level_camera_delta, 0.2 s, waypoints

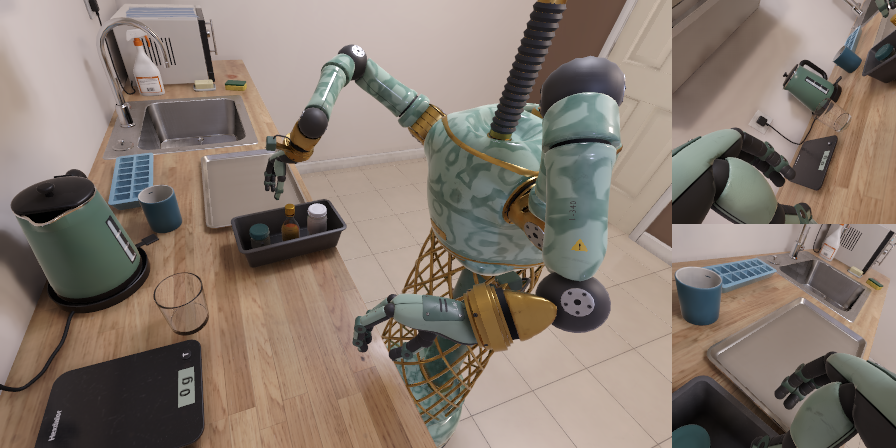R -123 433 636, -20 93 -31, -47 18 87, 39, tips 13 13 105, 18 65 105, 3 65 105. L 75 364 212, -38 92 -6, 90 36 -23, 26, tips 13 -22 104, 18 -59 105, 3 -62 105. Camera 563, 3 64 77, 100 -5 0

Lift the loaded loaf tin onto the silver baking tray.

R491515510494503499499t500500500i500500500m500500500 L493517524496515510511t500507501i500494501m500498501
